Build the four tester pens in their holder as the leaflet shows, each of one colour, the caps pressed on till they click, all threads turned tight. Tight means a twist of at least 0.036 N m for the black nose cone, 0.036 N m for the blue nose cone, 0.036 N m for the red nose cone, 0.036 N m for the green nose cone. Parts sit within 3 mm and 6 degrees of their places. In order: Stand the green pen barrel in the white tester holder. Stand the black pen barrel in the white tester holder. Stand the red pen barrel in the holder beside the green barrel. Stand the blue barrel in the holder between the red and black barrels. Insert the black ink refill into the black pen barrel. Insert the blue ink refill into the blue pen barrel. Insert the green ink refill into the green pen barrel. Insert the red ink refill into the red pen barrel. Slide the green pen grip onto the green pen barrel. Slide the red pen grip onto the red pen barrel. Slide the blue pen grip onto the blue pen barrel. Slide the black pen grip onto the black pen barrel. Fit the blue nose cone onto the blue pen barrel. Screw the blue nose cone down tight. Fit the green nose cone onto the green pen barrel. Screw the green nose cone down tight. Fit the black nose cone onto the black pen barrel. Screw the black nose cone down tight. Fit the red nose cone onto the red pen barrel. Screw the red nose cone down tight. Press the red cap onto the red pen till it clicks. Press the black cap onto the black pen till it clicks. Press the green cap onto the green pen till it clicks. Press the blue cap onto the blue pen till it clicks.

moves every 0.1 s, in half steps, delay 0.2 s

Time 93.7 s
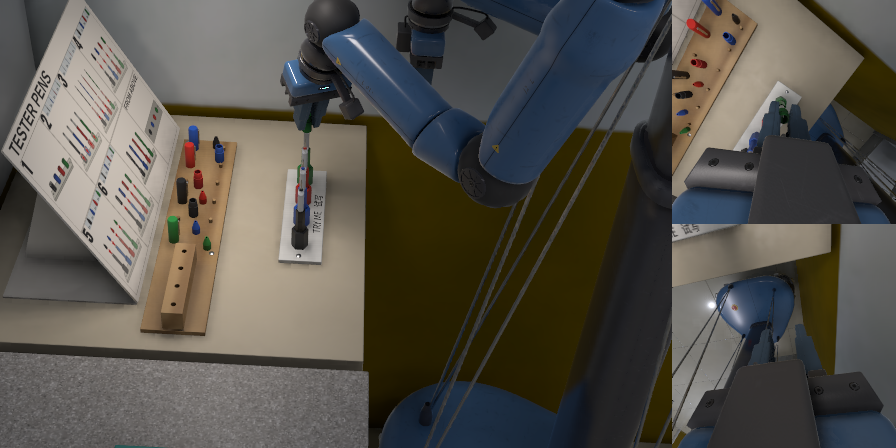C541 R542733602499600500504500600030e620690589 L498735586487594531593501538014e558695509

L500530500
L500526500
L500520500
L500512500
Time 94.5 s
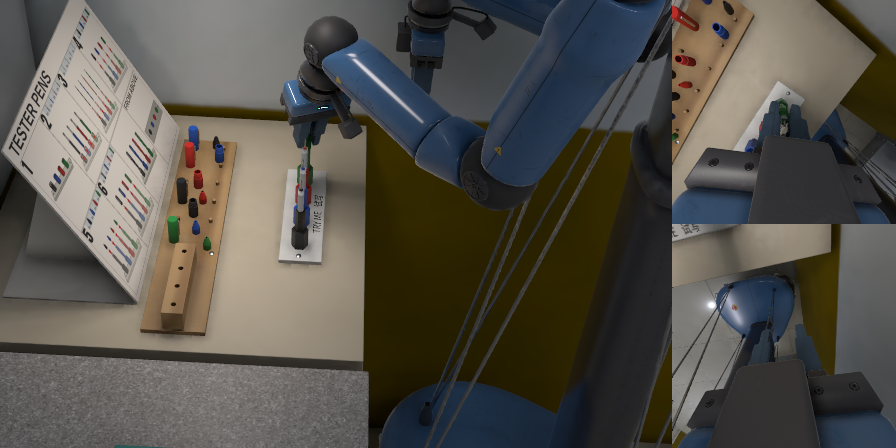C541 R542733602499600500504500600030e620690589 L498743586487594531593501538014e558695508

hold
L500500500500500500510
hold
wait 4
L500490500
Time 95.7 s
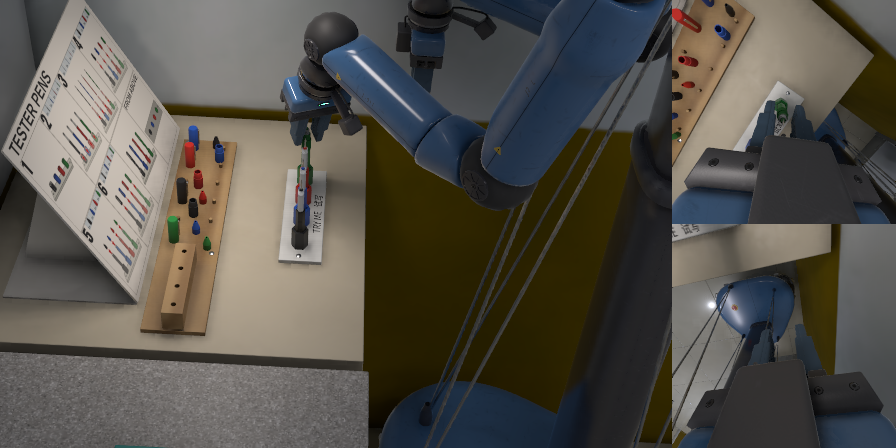C541 R542733602499600500504500600030e620690589 L498739586487594531593501538024e558695509

L484446499500490500500
L460470495499480498500
L427510492501470497500
L408542490502464499500
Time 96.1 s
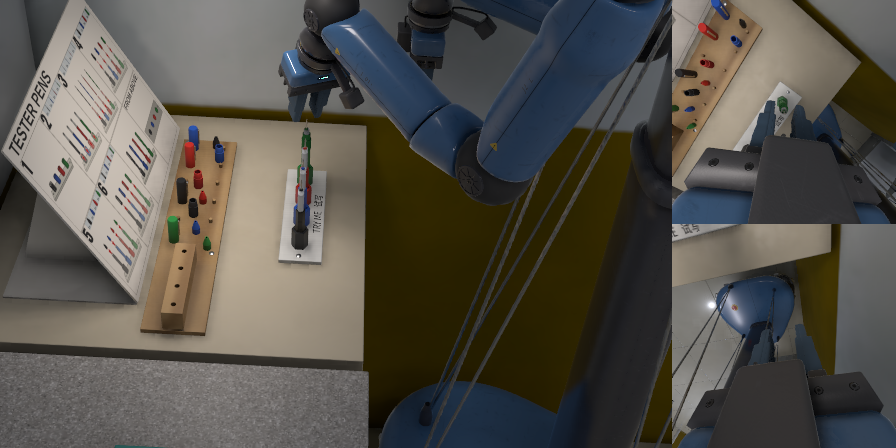C541 R543732602499600500504500600030e620690589 L495728586485594530590501543024e555694511

L403560490501460502500
L405568489501460502500
L407570488501460502500
L416562488501464502500
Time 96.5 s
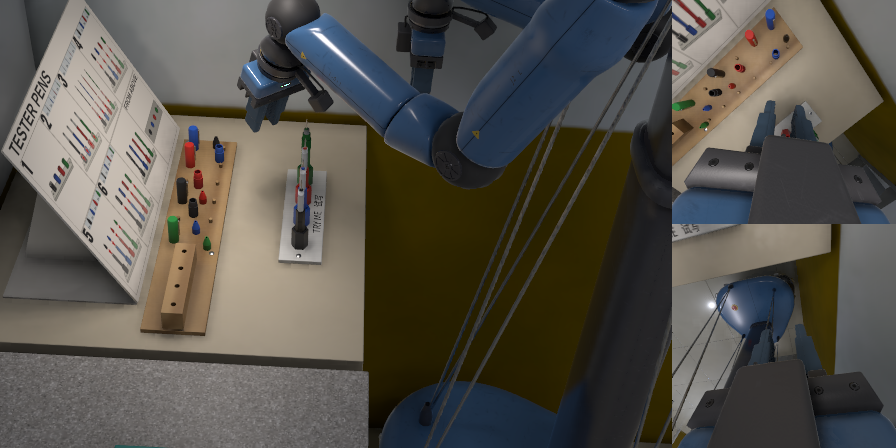C541 R542733602499600500504500600030e620690589 L475738583478594525575500567024e546690515

L430550490501472502500
L450538494501480502500
L467524496499488503500
L483512497500494500500
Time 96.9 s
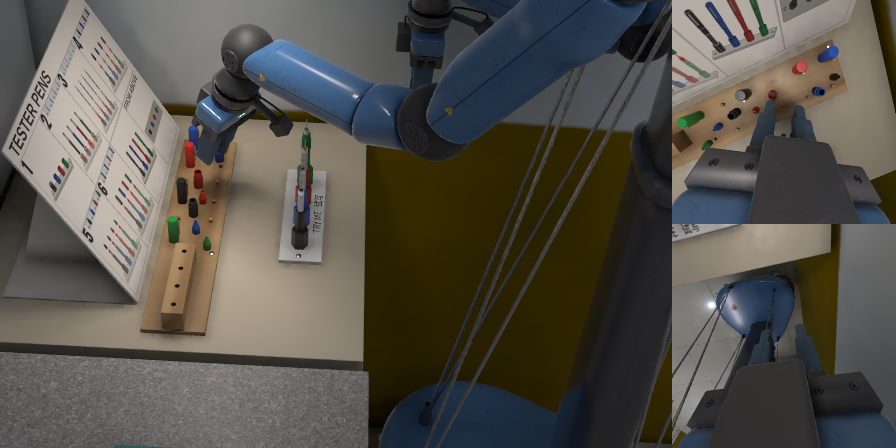C541 R542733603499600500504500600030e620690589 L458751581472594520556499583024e535683521

L495504498500498500500
hold
hold
hold
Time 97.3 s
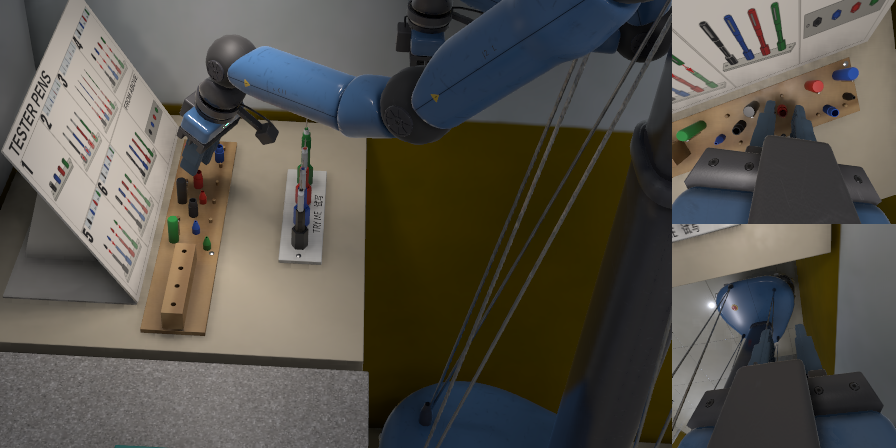C541 R542733602499600500504500600030e620690589 L454754580471594518553500585024e533681522

L501510502
L500522500
L500526500
L500526500
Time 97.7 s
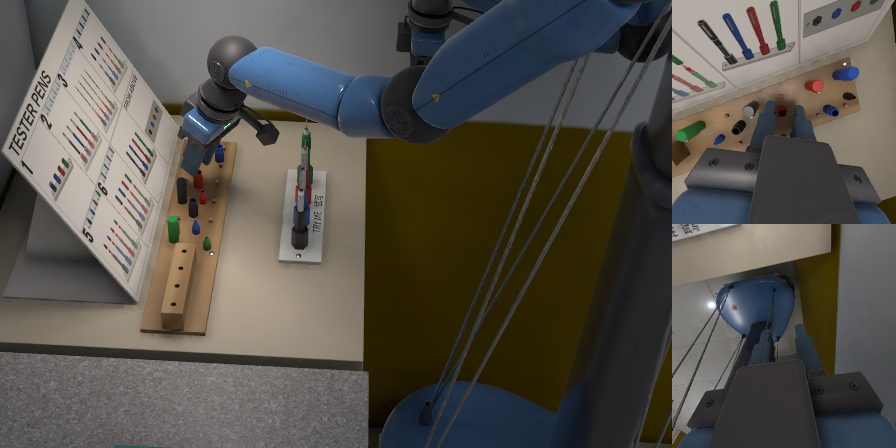C541 R543733602499600500504500600030e620690589 L454754581471594518553500585024e533681522

L500520500
L500512500
L500506500
hold
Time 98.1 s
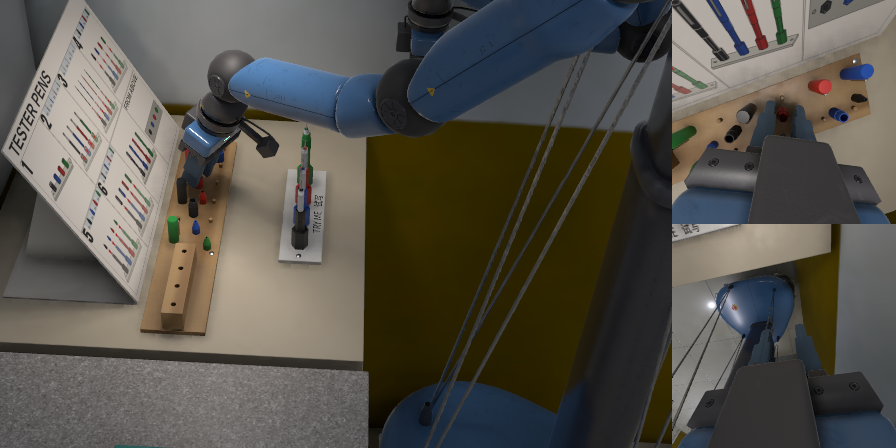C541 R542733603499600500504500600030e620690589 L454760581471594518553500585024e531679524

hold
L500498500500500500476
hold
hold
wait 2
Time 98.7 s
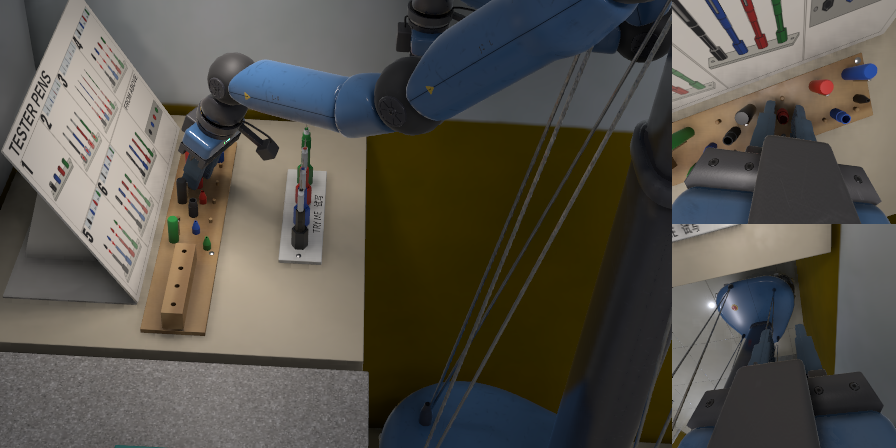C541 R542733602499600500504500600030e620690589 L454761581471594518553500585024e531679524

hold
L502498499
L504486498500502500500
L508470498
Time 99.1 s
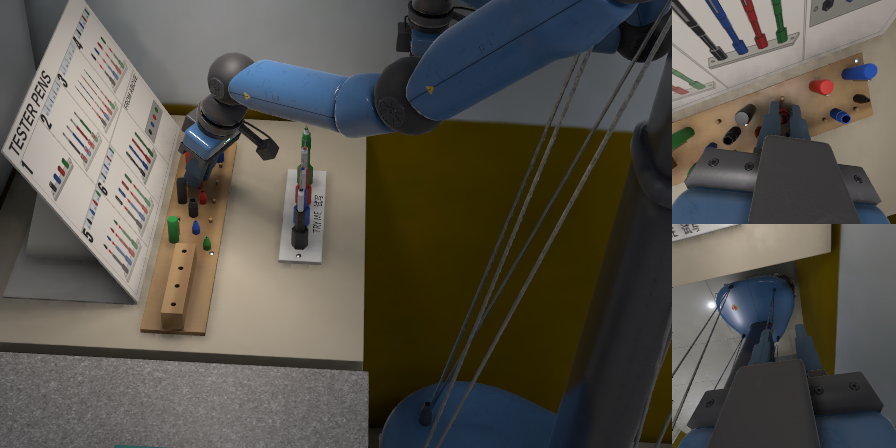C541 R542733602499600500504500600030e620690589 L454761581471594518553500585014e531679523

L527460496500506500500
L547452492500512500500
L567444487500516500500
L578440486500520500500
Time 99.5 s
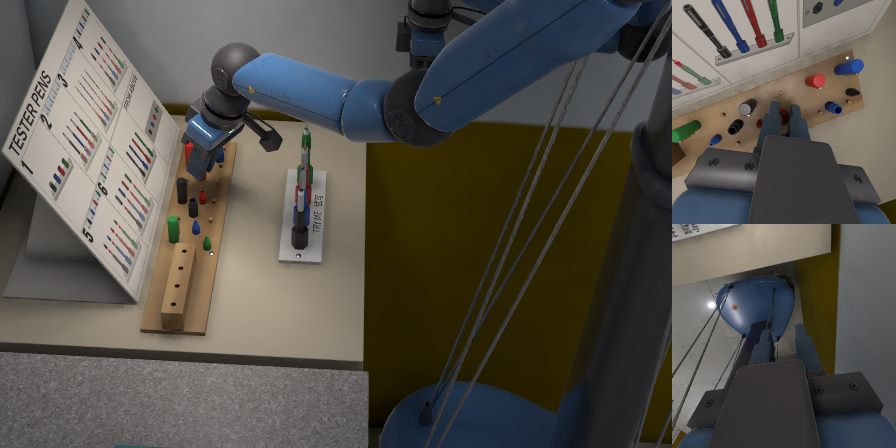C541 R542733603499600500504500600030e620690589 L459754580472594519556500583014e539685518

L582440486500522500500
L584440485499522498500
L584440485499522498500
L581442487500522500500
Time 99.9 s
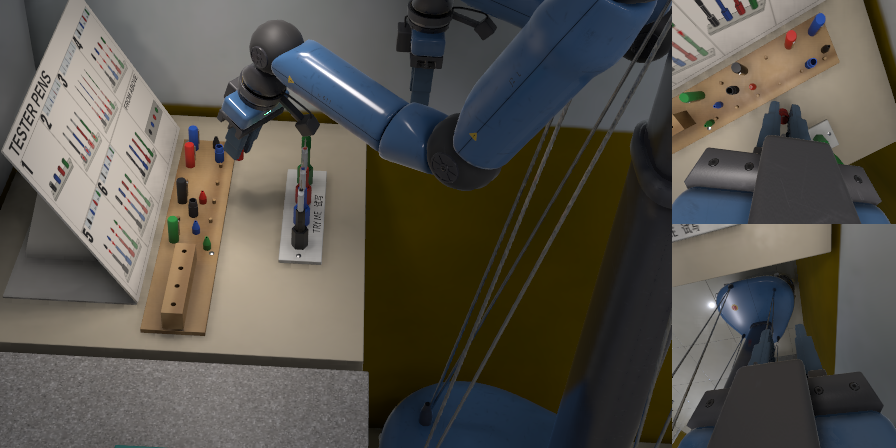C541 R543732602499600500504500600030e620690589 L476740577474594524568500573014e552693510

L570454488500518500500
L559470489499514498500
L541488493499508498500
L523502497499504498500
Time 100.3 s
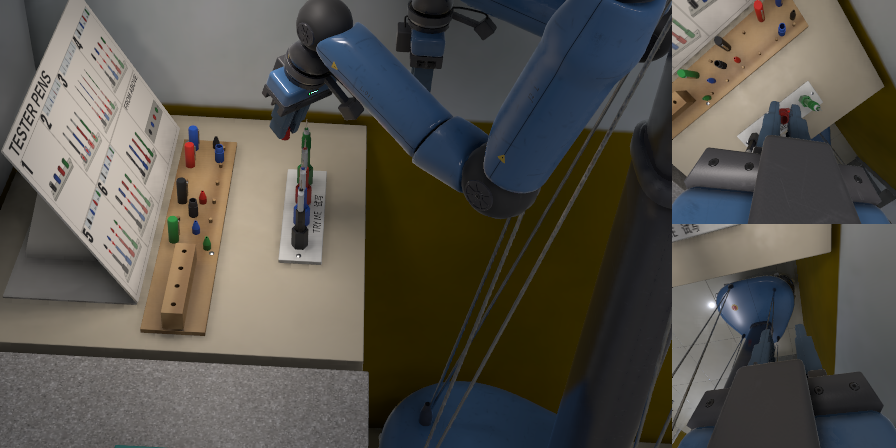C541 R542733602499600500504500600030e620690589 L491729574477594527577501564014e559696505

hold
hold
hold
L500504500
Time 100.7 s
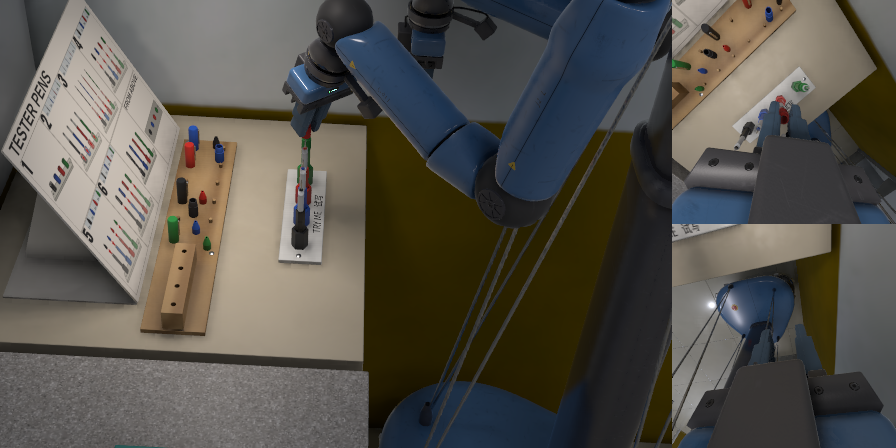C541 R542733602499600500504500600030e620690589 L497728573479594527580500560014e562697502

L500508500
L500514500
L500518500
L500518500
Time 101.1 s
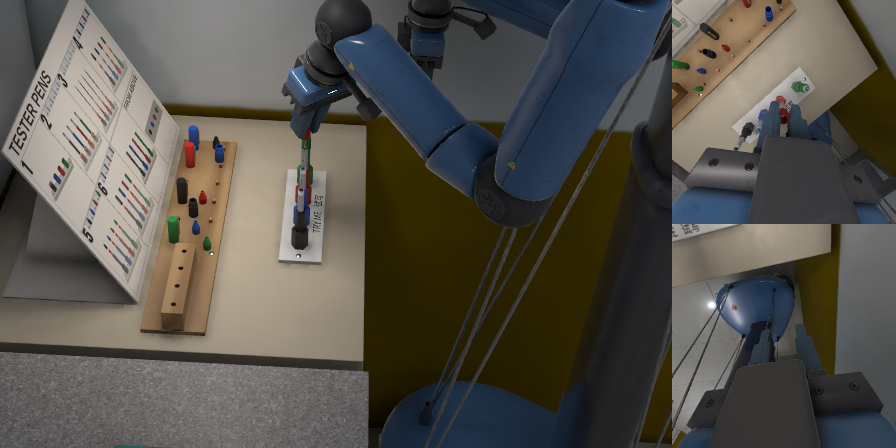C541 R542733602499600500504500600030e620690589 L497730573479594527580500560014e562697502

L500514500
L500508500
L500506500
L500506500
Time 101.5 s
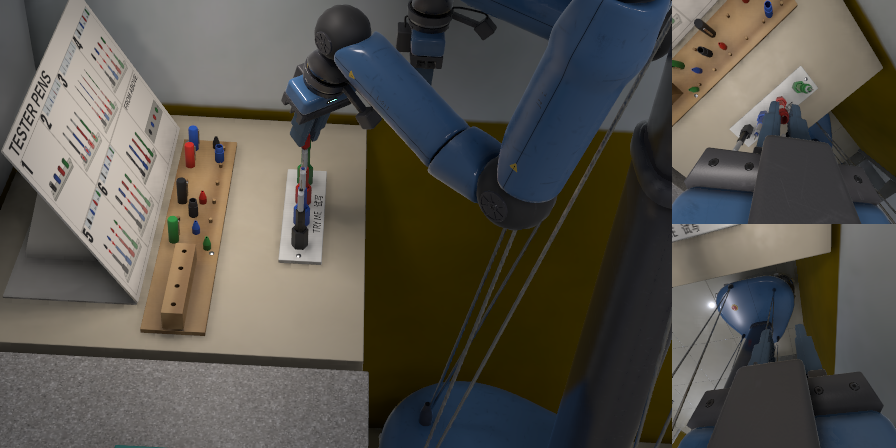C541 R542733602499600500504500600030e620690589 L497733573479594527580500560014e563697502

L500506500
hold
hold
hold
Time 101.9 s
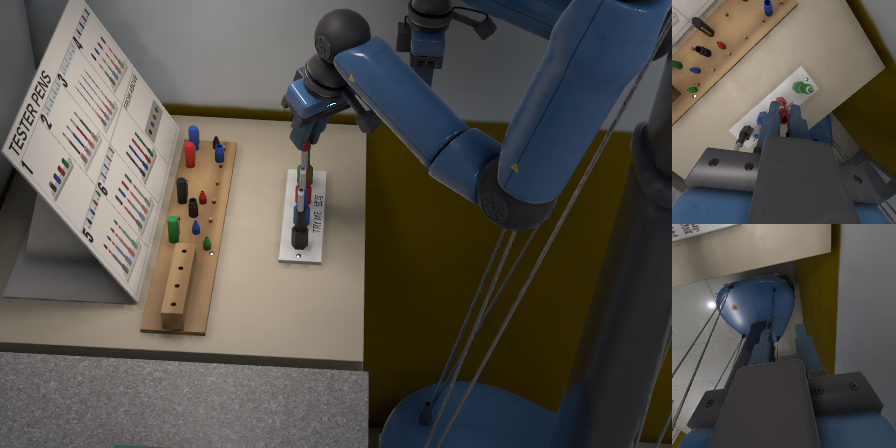C541 R542733602499600500504500600030e620690589 L497735573479594527580500560014e563697501

L502510499
L502520499
L500526500
L500528500
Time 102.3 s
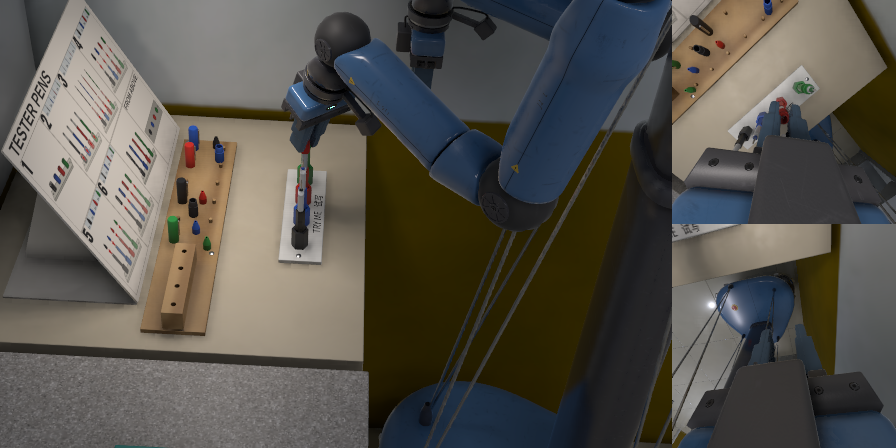C541 R542733602499600500504500600030e620690589 L497737573479594527580500561014e564698501

L500526500
L500520500
L500512500
L500506500
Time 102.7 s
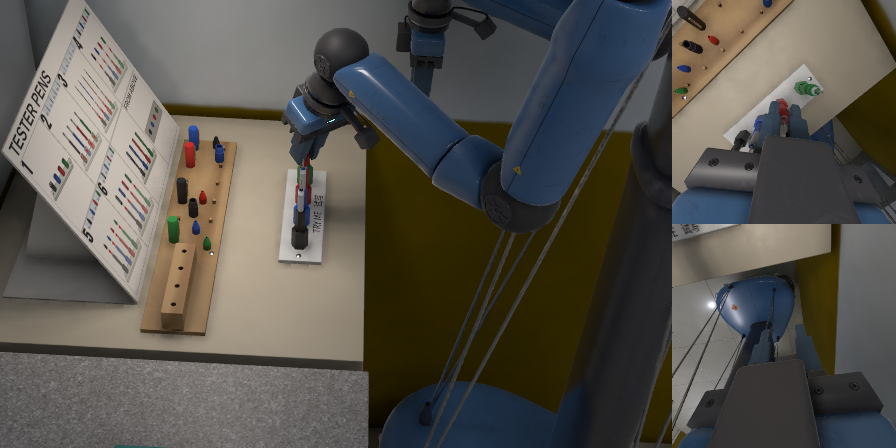C541 R542733602499600500504500600030e620690589 L497742573479594527580500560014e564698501

hold
hold
L500500500500500500510
hold
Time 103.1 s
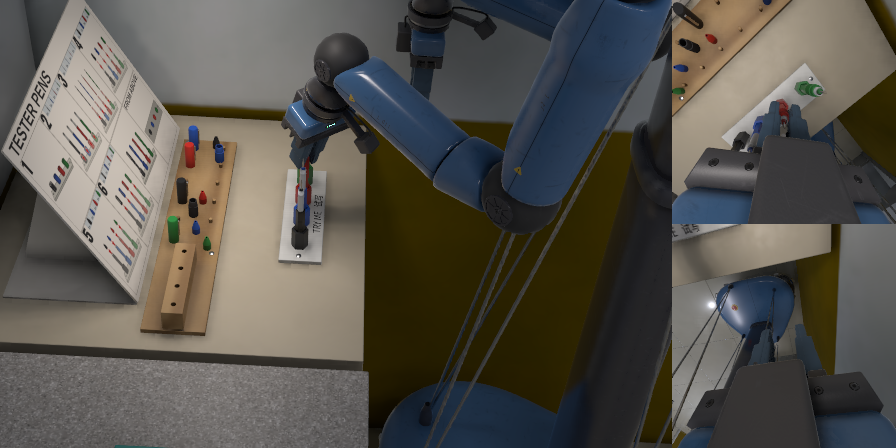C541 R542733602499600500504500600030e620690589 L497743573479594527580500560014e564698500

hold
hold
L500496500
L500482500
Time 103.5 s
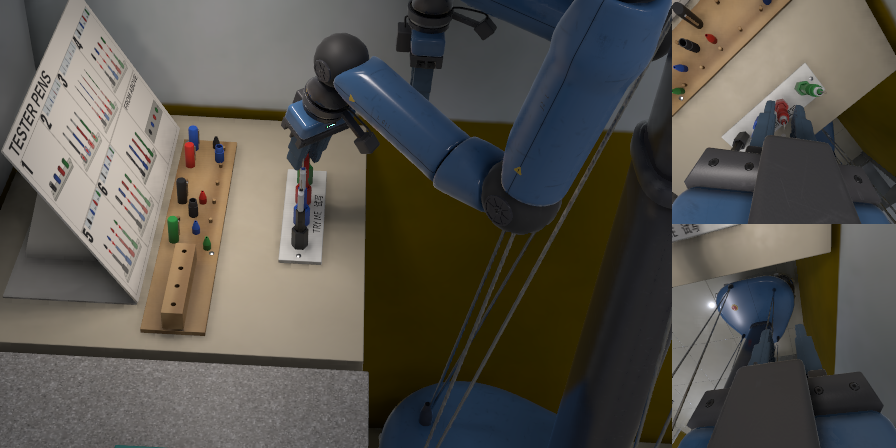C541 R542733602499600500504500600030e620690589 L497743573479594527580500560024e564698500

L500464500
L500452500
L498448501
L489452510503502501500
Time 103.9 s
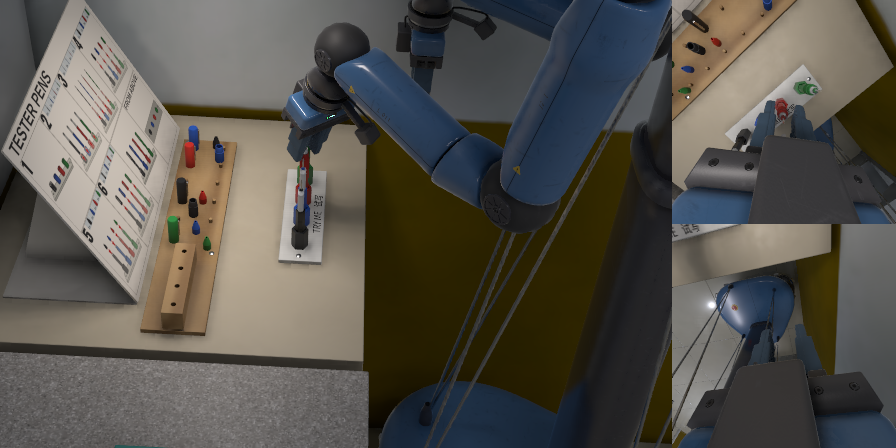C541 R542733602499600500504500600030e620690589 L497736573479594527580500560024e564698501

L474464520503504501500
L451498536504506503500
L433532549506508504500
L426552554506510504500
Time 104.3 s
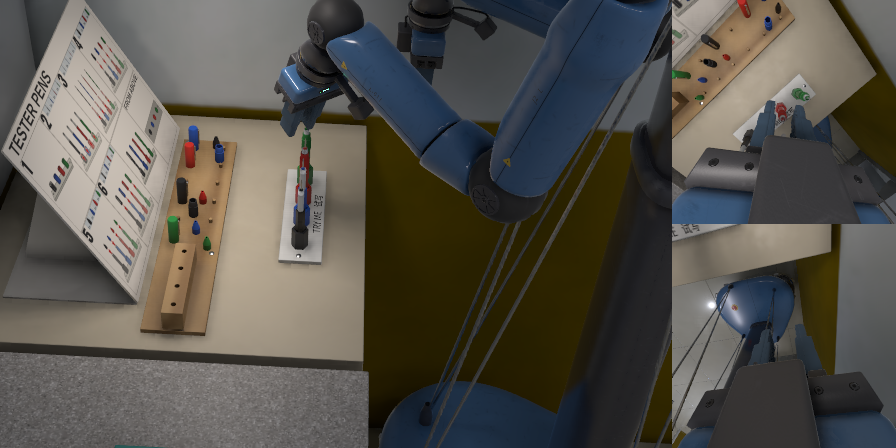C541 R543732602499600500504500600030e620690589 L491730578479593530581500558024e558696506

L425560555506510504500
L426562554507510505500
L429558551507510505500
L441550543506508504500
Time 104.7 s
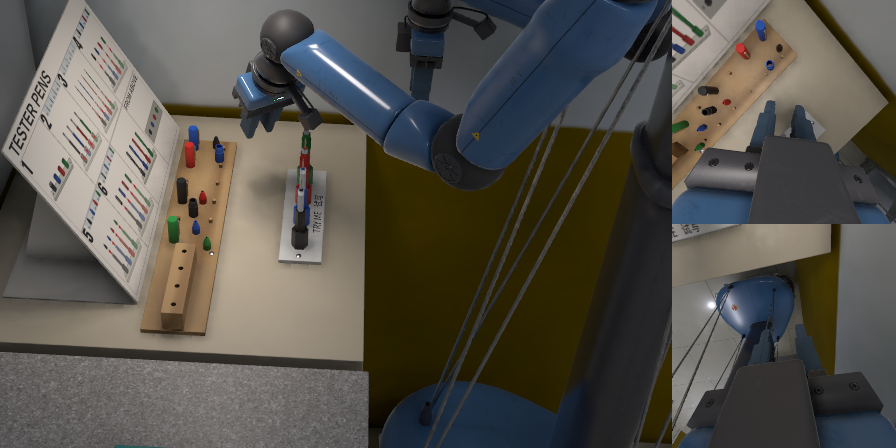C541 R542733603499600500504500600030e621690589 L474743590479591536586499552024e546690515

L452540535504506504500
L467528523
L479516512501502502500
L492508506
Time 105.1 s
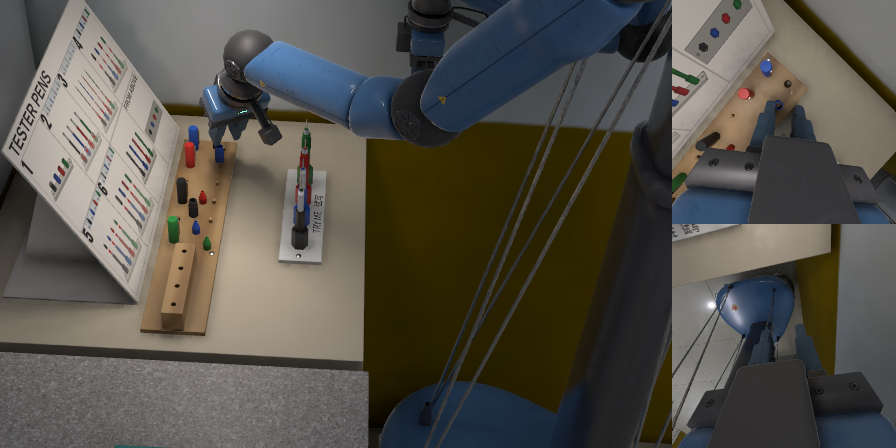C541 R542733603499600500504500600030e620690589 L463752598479589539588500547024e534681524

hold
hold
hold
L500510500
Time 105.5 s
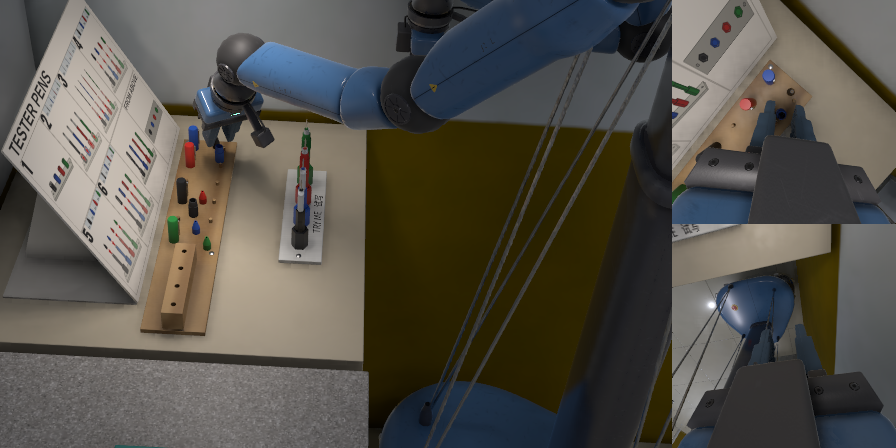C541 R542733602499600500504500600030e620690589 L462753599479589540588500547024e533679525

L500522500
L500526500
L499526498
L499522498
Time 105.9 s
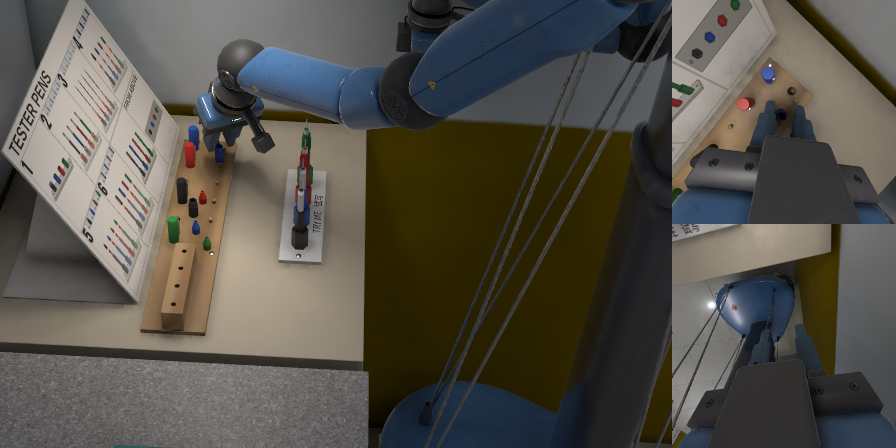C541 R542733603499600500504500600030e620690589 L462757599479589540588500547024e532678526

L500512500
L500504500
hold
hold
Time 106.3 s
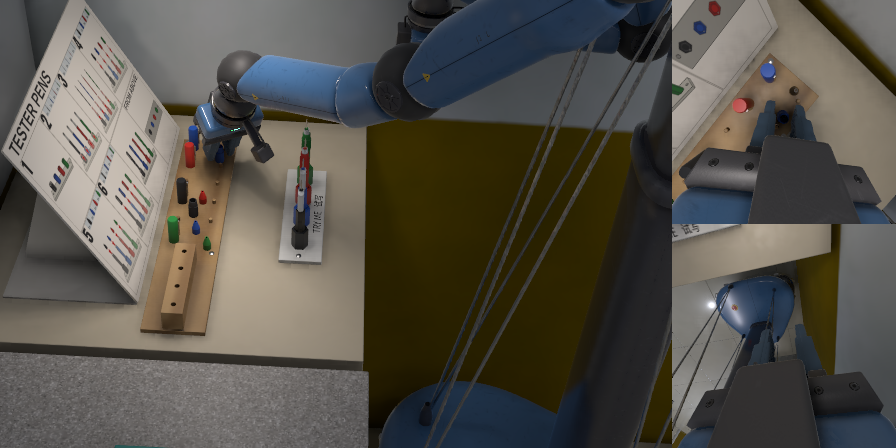C541 R542733602499600500504500600030e620690589 L462760599479589540588500547024e530676528

hold
L500500500500500500476
hold
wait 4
L502490499
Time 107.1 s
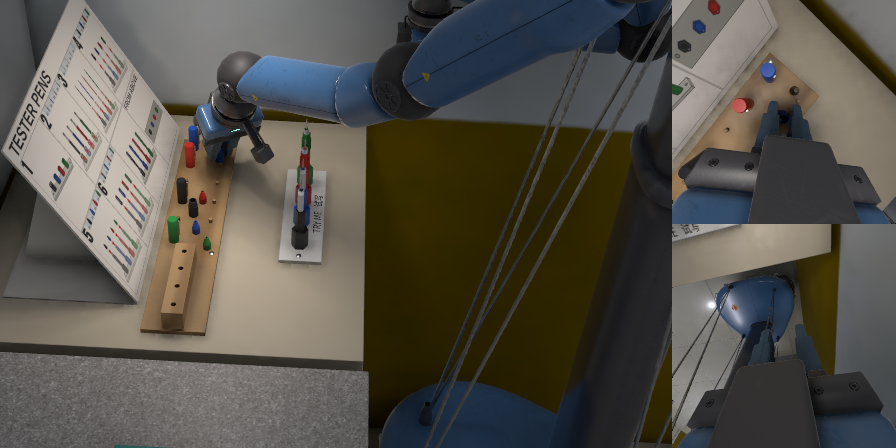C541 R542733602499600500504500600030e620690589 L462761599479589540588500547014e530676528

L502474499500498500500
L509458491500494500500
L521444479500490500500
L531438464502486499500
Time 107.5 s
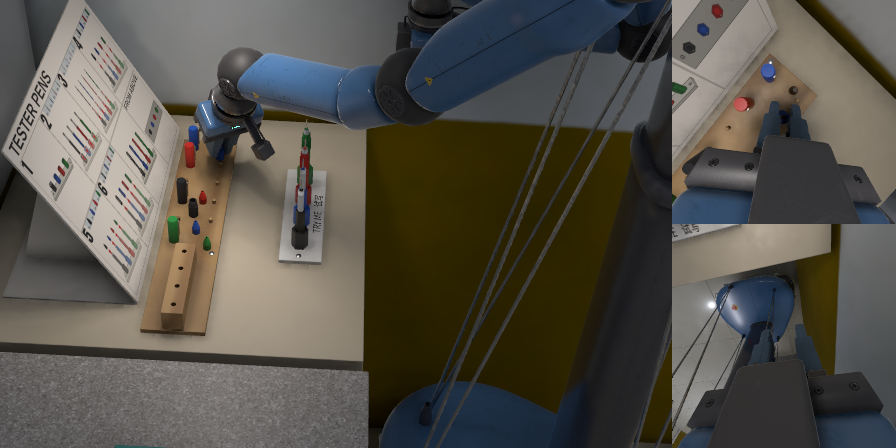C541 R542733603499600500504500600030e620690589 L462758598478589540588500548014e532678526

L546442448500482500500
L558446436500480500500
L565448428500478500500
L569448423499476498500
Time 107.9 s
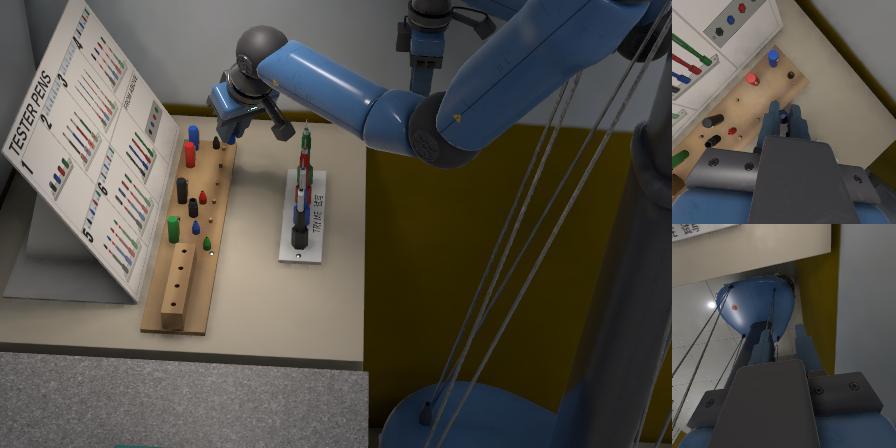C541 R542733603499600500504500600030e620690589 L469745591474589537583500556014e544689516

L573448422499474498500
L571450422499476498500
L560462432499480498500
L549474445499486498500
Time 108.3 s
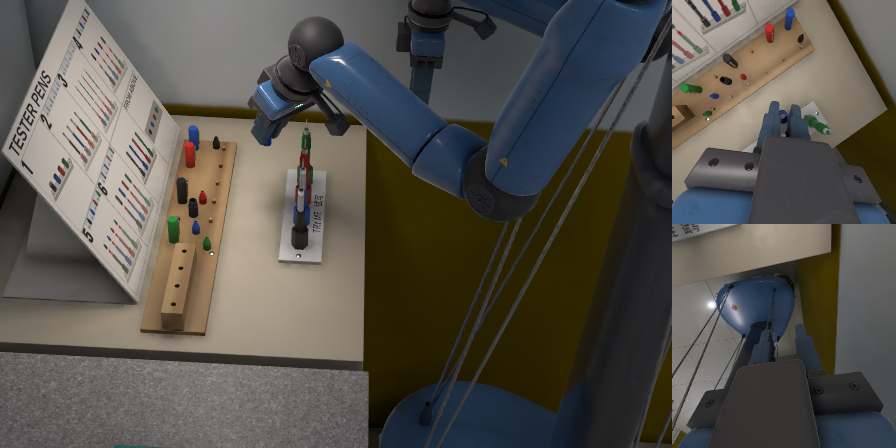C541 R542733602499600500504500600030e620690589 L484733574468589532571500571014e561697502

L533492463500492500500
L519506480500494500500
L507506492
hold
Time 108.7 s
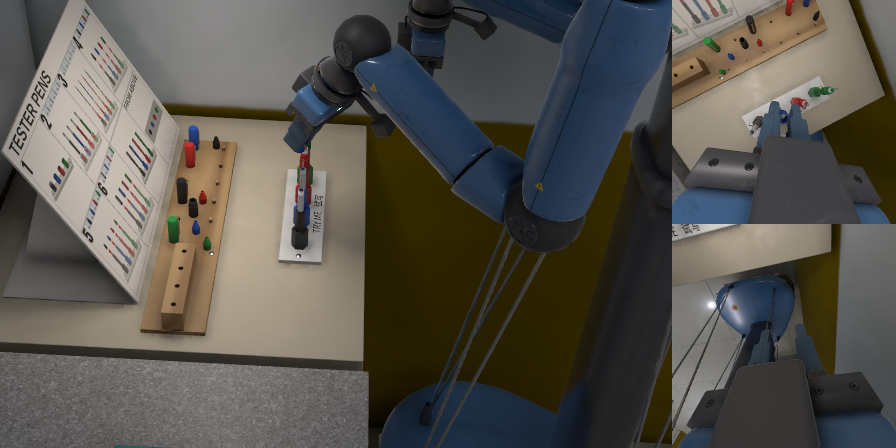C541 R543732602499600500504500600030e620690589 L495727561465589529562499578014e572699492

hold
L500506500
L502510499
L502514499
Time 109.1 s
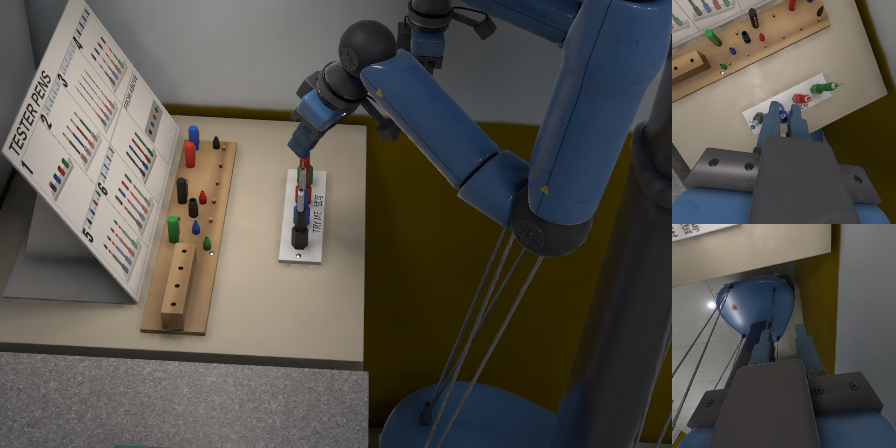C541 R542733603499600500504500600030e620690589 L496728561465589528561499579014e572699492

L500518500
L500518500
L500514500
L500510500
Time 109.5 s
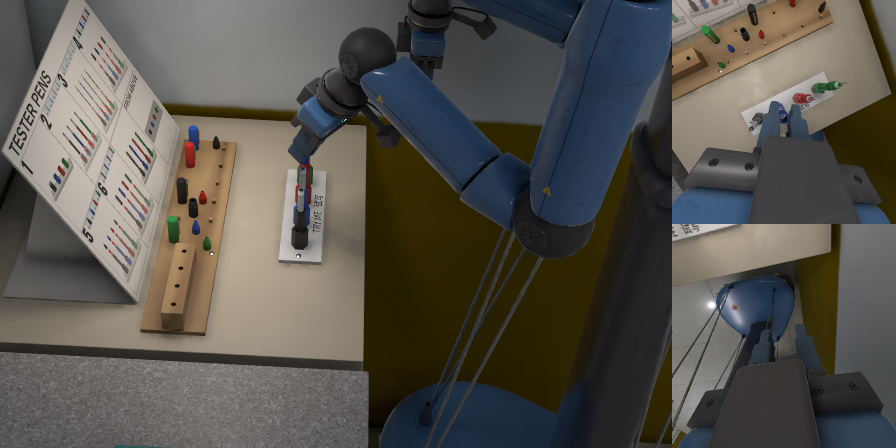C541 R543732602499600500504500600030e620690589 L496731560465589528561499579014e573699491

L500506500
L500506500
L500506500
hold
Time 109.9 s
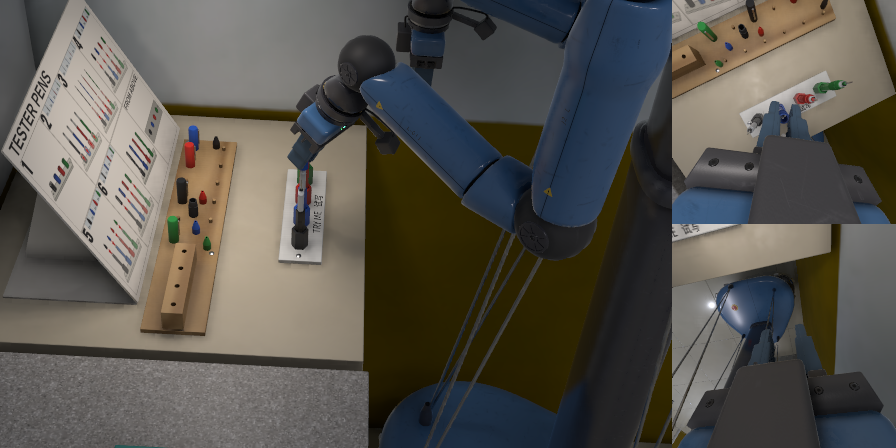C541 R542733602499600500504500600030e620690589 L496733561465589528561499579014e574699491

hold
hold
L502510499
L502520499
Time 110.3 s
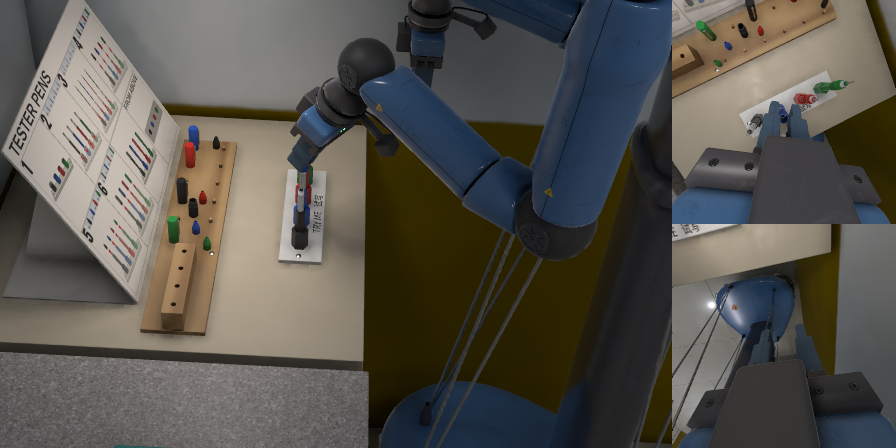C541 R542733602499600500504500600030e620690589 L496734561465589528561499579014e574699491

L500526500
L498528501
L499526498
L500520500
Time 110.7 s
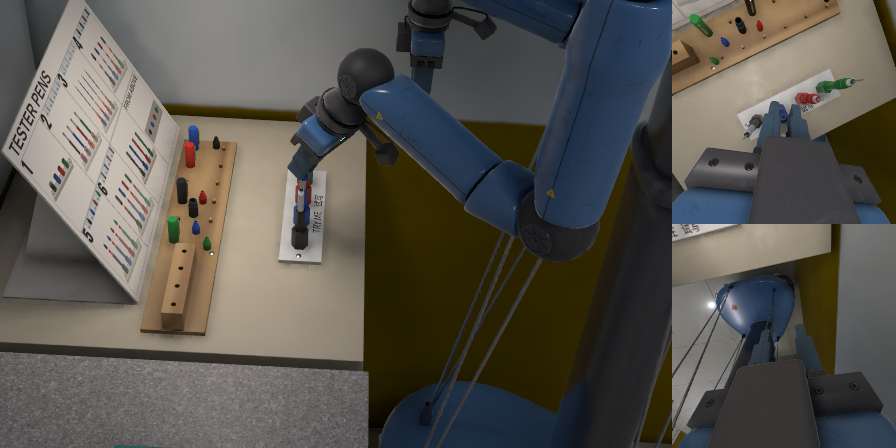C541 R542732602499600500504500600030e620690589 L496739560465589528561499579014e574699490

L500512500
L500506500
hold
hold
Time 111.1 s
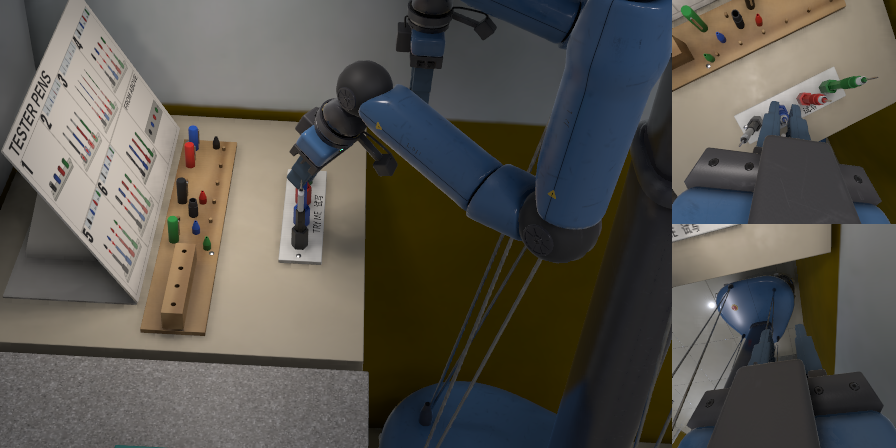C541 R542733602499600500504500600030e620690589 L496743560465589528561499579014e575699490

hold
hold
L500500500500500500510
hold
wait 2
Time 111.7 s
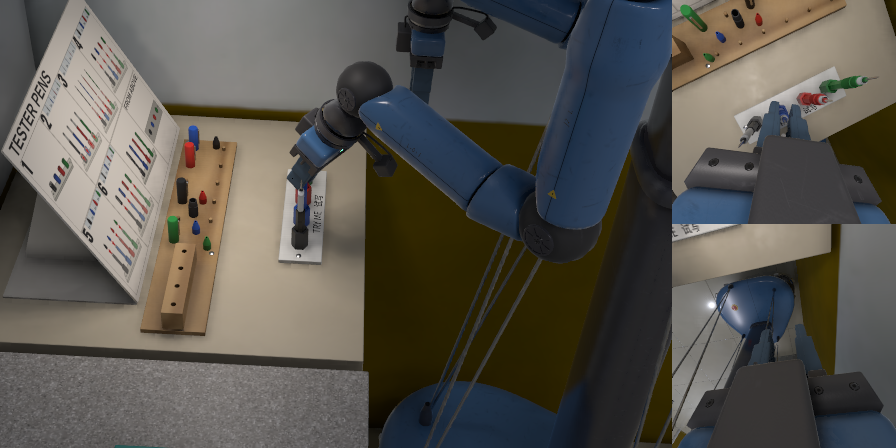C541 R542733602499600500504500600030e620690589 L496743560465589528561499579014e575699490

hold
hold
L502498499
L514482488
L528462480
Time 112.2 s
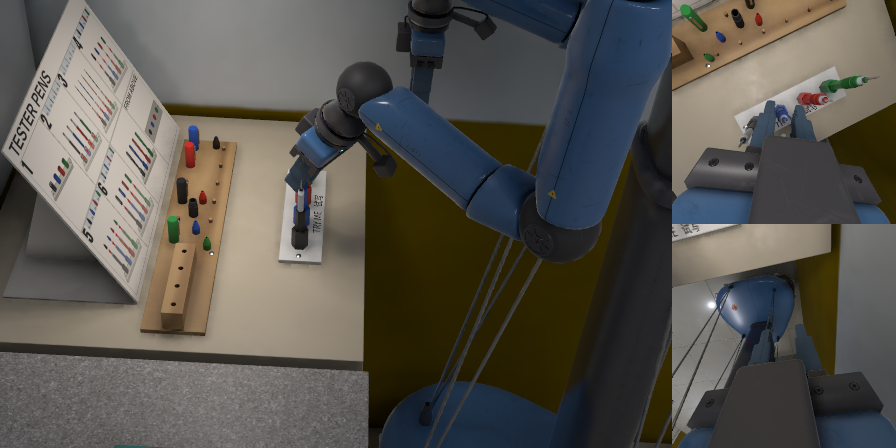C541 R542733602499600500504500600030e620690589 L496743560465589528561499579024e575699489

L521448483499500498500
L504440494497498499500
L479434502496496497500
L453438508497496495500
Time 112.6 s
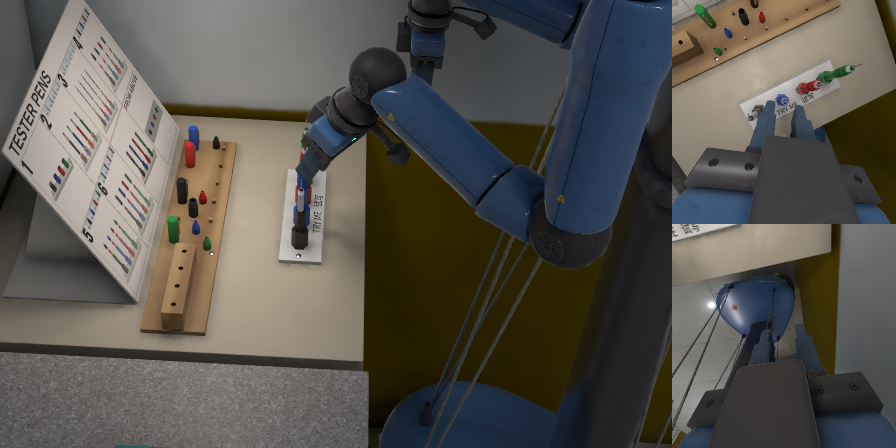C541 R543732602499600500504500600030e620690589 L500732557465589527561500579024e577699488

L428484511497496495500
L410540513496494496500
L407566510496494496500
L409570509496494496500
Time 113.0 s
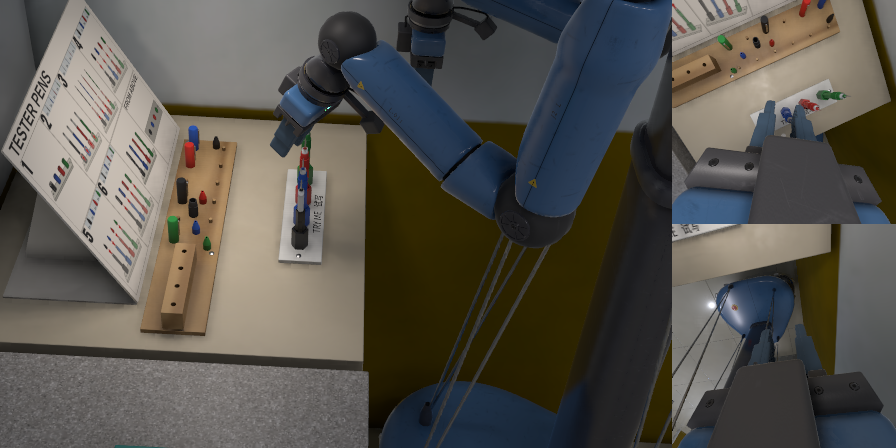C541 R542733603499600500504500600030e620690589 L485729559467591524558499582024e564698498

L411570510496494496500
L411570510498494496500
L422562510499496498500
L439548508497498499500
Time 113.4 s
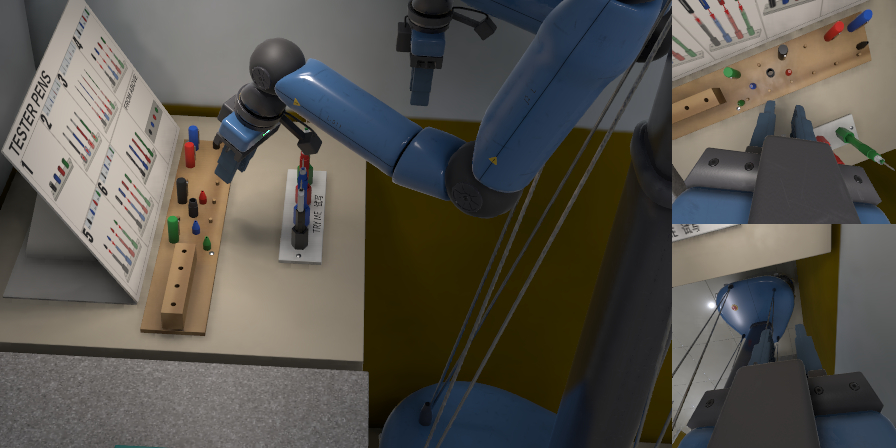C541 R543732602499600500504500600030e620690589 L465745562470593520554499584024e549693506

L458534505497498499500
L475520503500498500500
L489510501
hold
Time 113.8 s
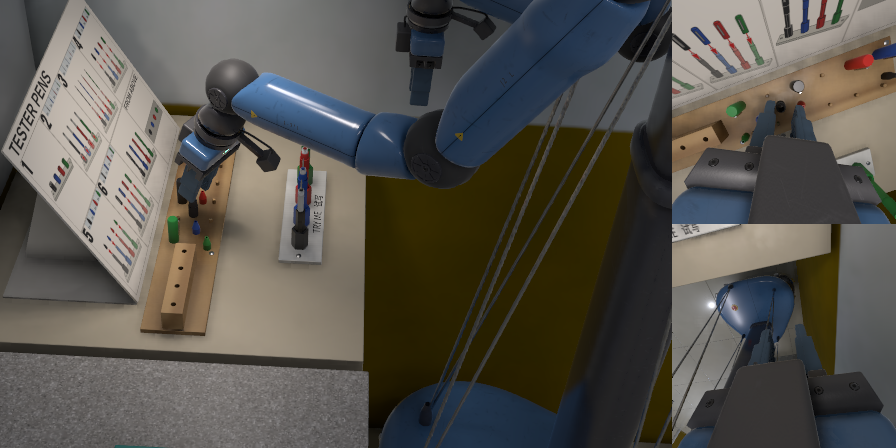C541 R542733603499600500504500600030e620690589 L454753563471594518553500585024e539688511

hold
hold
L500510500
L500522500
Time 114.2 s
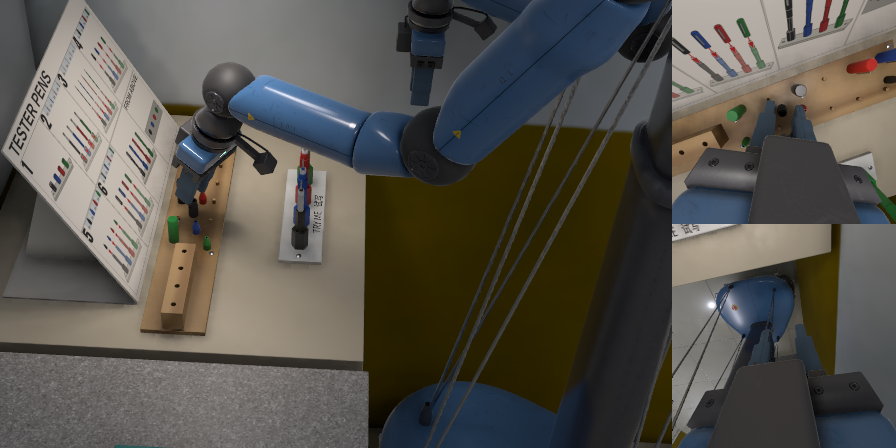C541 R543732602499600500504500600030e620690589 L454753563471594518553500585024e539688511

L500528500
L500526500
L502520499
L502512499
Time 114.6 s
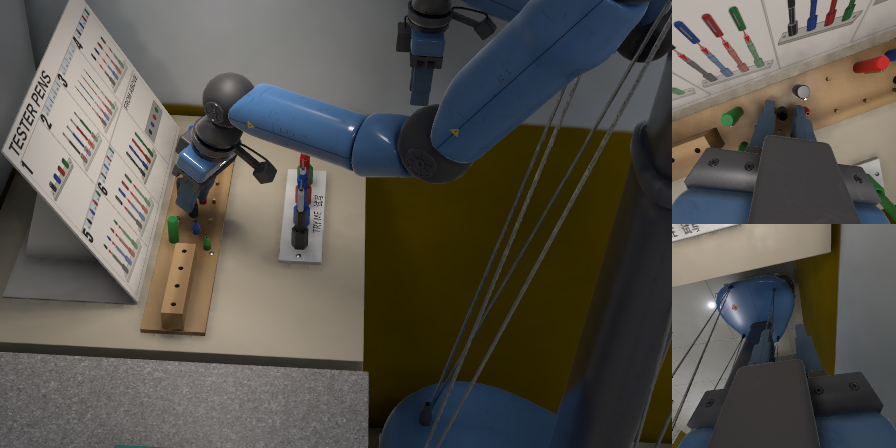C541 R542733602499600500504500600030e620690589 L454759563471594518553500585024e538688511

L502506499
hold
hold
L500500500500500500476
